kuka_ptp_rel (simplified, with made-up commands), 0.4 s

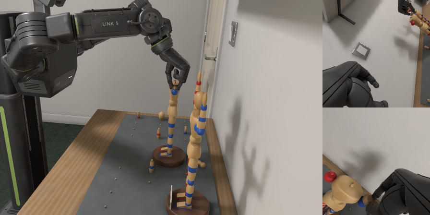R joints 130 43 -122 74 103 -64 25, 630 -295 296, -4 -1 -100, 100 2 -4, 3, tips 13 26 105, 14 46 106, 6 37 54, -9 36 48, -18 34 44. L joints 116 56 -82 109 83 -63 17, 542 167 371, 42 1 -91, -72 61 -33, 17, tips 13 -19 104, 12 -60 105, 6 -37 62, -8 -33 55, -18 -33 50. Torso joints 586. Base. Camera 671 -1070 538, -10 92 -38, 99 13 6

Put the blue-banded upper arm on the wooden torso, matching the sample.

R: PTP_REL {A1 0.42, A2 0.28, A3 0.01, A4 0.55, A5 -0.09, A6 -0.26, A7 0.25}
R: GRIP(4.0)
R: SET_thumb({thumb_x -2.3, thumb_y -13.5, thumb_z 3.2})
R: SET_index({index_x -1.5, index_y 12.7, index_z 3.8})
L: GRIP(17.0)
